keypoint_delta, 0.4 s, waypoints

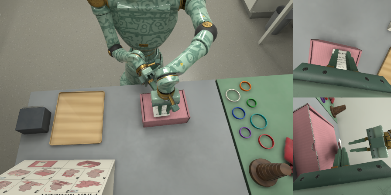R 67 774 410, 53 16 -83, 3 -98 -17, 0. L 88 751 307, 4 97 -23, -99 1 -11, 24. Base. Camera 911, 1 89 45, 100 -2 0

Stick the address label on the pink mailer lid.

R503508507498508501498518501 L498519511 B500500500
